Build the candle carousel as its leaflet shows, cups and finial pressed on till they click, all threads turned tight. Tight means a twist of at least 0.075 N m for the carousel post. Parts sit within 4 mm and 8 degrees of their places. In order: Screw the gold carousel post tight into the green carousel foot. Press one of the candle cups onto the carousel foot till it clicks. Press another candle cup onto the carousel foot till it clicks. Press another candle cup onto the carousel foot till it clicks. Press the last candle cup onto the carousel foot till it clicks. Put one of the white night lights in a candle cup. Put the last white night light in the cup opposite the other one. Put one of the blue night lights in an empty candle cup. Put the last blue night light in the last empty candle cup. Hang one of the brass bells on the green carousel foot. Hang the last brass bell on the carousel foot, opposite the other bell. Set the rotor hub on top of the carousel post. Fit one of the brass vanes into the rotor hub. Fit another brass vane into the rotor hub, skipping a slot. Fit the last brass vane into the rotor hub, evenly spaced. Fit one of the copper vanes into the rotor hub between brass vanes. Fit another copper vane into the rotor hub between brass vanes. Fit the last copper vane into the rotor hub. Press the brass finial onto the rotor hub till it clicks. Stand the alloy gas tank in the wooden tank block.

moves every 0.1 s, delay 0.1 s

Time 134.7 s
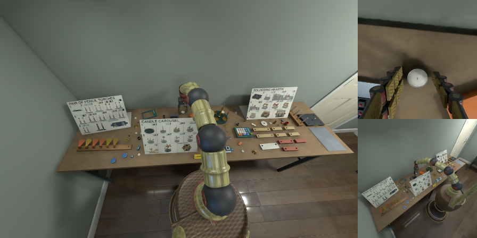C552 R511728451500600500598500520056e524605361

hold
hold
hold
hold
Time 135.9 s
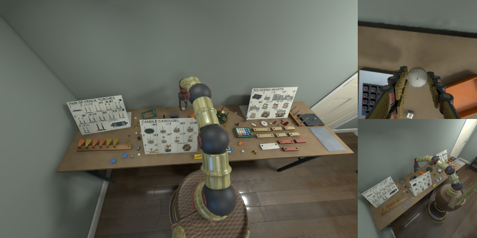C552 R513712450500600501598500521036e525596357

R548470484499478501500
R559484481499473500500
R564493479499470500500
R564493479499470500500
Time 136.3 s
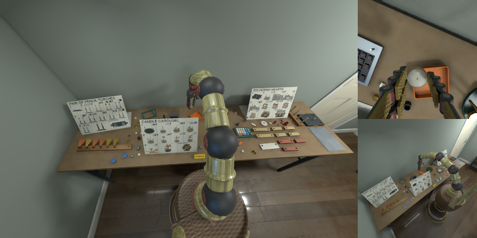C552 R533701444499600501585500552036e534583352

R563493478500470500500
R563492478500470499500
R562492478500470499500
R562492479500470499500
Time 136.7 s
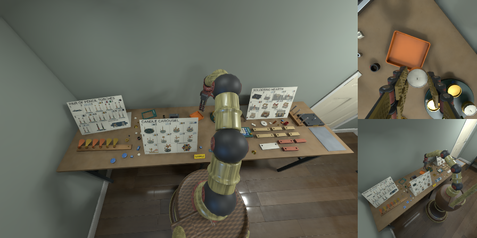C552 R559699436499600500555500584036e547577346

R562496479500469499500
R559502480500469499500
R546516484500472499500
R532528489500476499500
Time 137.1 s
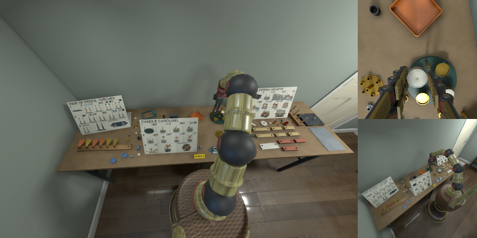C552 R584699428499600500514500599036e559574342

R516532493500483499500
R505527497500490499500
R500517498500494499500
R499511498501496500500
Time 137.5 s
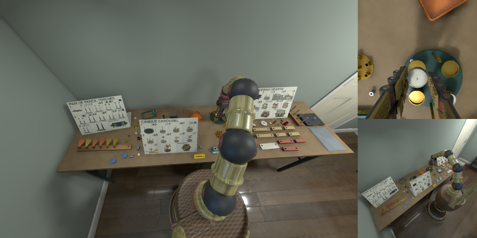C552 R590712426500600499492501600036e564580344

R499505498
R499504498500499500500
hold
hold
